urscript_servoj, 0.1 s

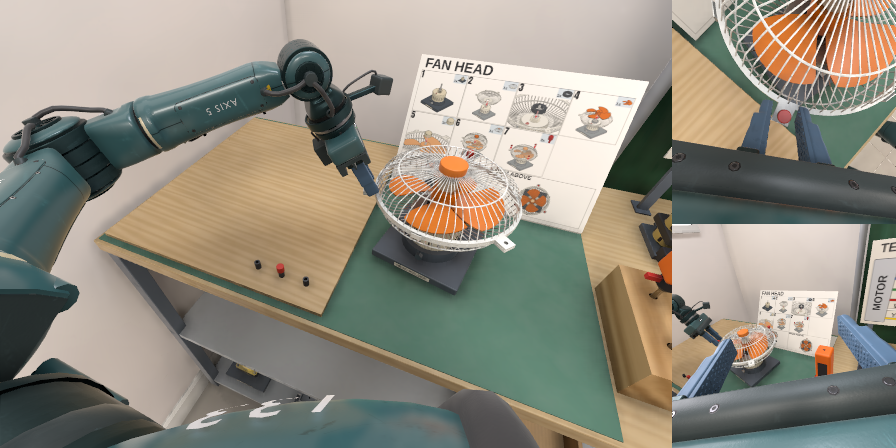R joints 17 39 56 140 -85 88 -3, 336 -330 1255, 86 50 -7, 50 -86 8, 110. L joints 76 47 -68 100 -93 76 -9, 522 147 1021, 24 -40 -88, -86 -51 0, 26. Torso joints 412. Base. Head 23 45. Camera 104 32 1343, 66 28 -70, 39 -92 0
servoj([0.2887, 0.6856, 0.9855, 2.4486, -1.4918, 1.5398, -0.0528]) # right
rq_move(0) # right
servoj([1.3220, 0.8192, -1.1809, 1.7445, -1.6282, 1.3222, -0.1553]) # left
rq_move(194) # left
set_torso([0.412])
set_base([0.000, 0.000, 0.0000])
set_head([0.3992, 0.7784])

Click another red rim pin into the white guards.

servoj([0.2883, 0.6850, 0.9863, 2.4484, -1.4915, 1.5402, -0.0538]) # right
servoj([1.3277, 0.8162, -1.1787, 1.7435, -1.6253, 1.3270, -0.1527]) # left
set_base([0.000, 0.000, 0.0001])
set_head([0.3977, 0.7782])
